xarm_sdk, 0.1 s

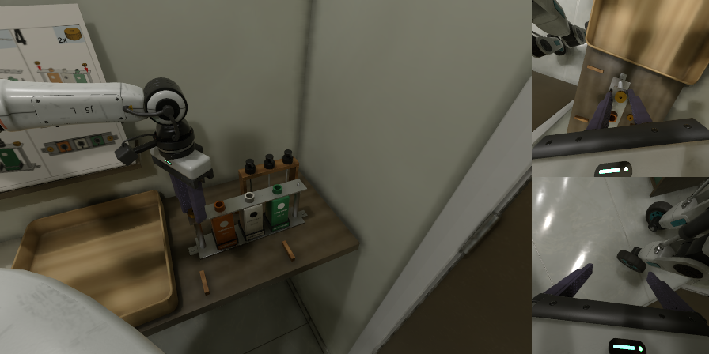R -136 -317 484, 2 35 -94, 89 42 18, 128. L 384 390 941, -1 0 -100, 11 99 0, 38. Base. Head 32 40. Camera 142 45 1369, 65 41 -64, 53 -85 0
right.set_servo_cartesian([-135.7, -317.2, 484.3, 169.4, -17.8, 118.8])
right.set_gripper_position(850)
left.set_servo_cartesian([384.3, 389.8, 941.4, -179.9, -0.6, 173.7])
left.set_gripper_position(250)
base.move(0.0, 0.0, 0.0)
head.move(32.1, 40.1)

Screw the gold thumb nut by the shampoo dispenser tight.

left.set_servo_cartesian([384.1, 389.9, 941.3, -179.9, -0.6, 198.2])
base.move(-0.2, 0.0, 0.0)
